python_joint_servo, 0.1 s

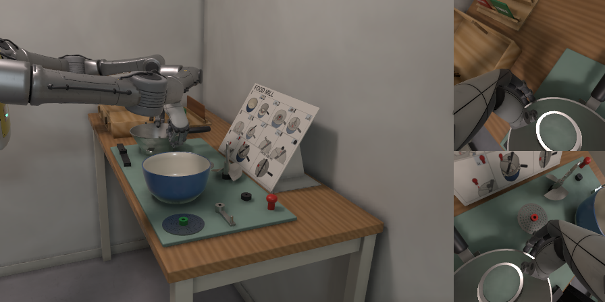R joints 81 12 -66 54 -106 93 -54, 640 131 87, -18 51 -84, 28 -79 -54, 19, tips 16 33 134, 26 68 135, 6 69 135, -11 43 71. L joints 52 57 -40 80 -111 99 -85, 639 308 87, -19 -51 -84, -29 -79 54, 16, tips 16 -35 133, 25 -67 135, 7 -67 134, -11 -44 71. Torso joints 743. Base. Camera 220 -1248 560, 40 85 -34, 91 -41 4
right.servo_j([1.421, 0.212, -1.147, 0.943, -1.847, 1.617, -0.945])
right.gripper.move(0.019)
right.move_thumb(0.016, 0.033, 0.134)
right.move_index(0.026, 0.068, 0.135)
right.move_middle(0.006, 0.069, 0.135)
right.move_ring(-0.011, 0.043, 0.071)
left.servo_j([0.914, 0.995, -0.696, 1.393, -1.943, 1.722, -1.481])
left.gripper.move(0.016)
left.move_thumb(0.016, -0.035, 0.133)
left.move_index(0.025, -0.067, 0.135)
left.move_middle(0.007, -0.067, 0.134)
left.move_ring(-0.011, -0.044, 0.071)
torso.move(0.743)
base.move(0.000, 0.000, 0.000)

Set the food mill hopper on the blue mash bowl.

right.gripper.move(0.022)
right.move_thumb(0.015, 0.031, 0.134)
right.move_index(0.026, 0.070, 0.135)
right.move_middle(0.006, 0.070, 0.135)
left.gripper.move(0.022)
left.move_thumb(0.015, -0.032, 0.134)
left.move_index(0.025, -0.070, 0.136)
left.move_middle(0.007, -0.070, 0.135)
left.move_ring(-0.011, -0.043, 0.071)
